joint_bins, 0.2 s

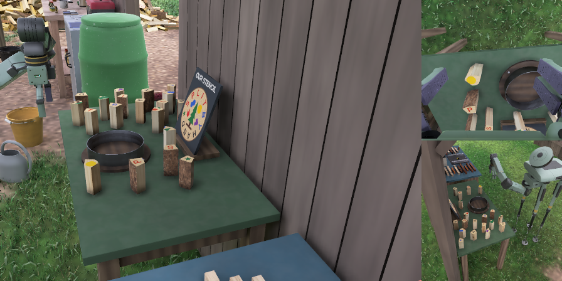R joints -16 119 64 94 57 110 89, 558 -275 285, 0 0 -100, 0 100 0, 120. Torso joints 585. Base. Camera 698 -1543 775, 28 85 -44, 96 -29 4

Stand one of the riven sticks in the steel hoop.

128 128 128 128 128 128 128 255 128 173 121 135
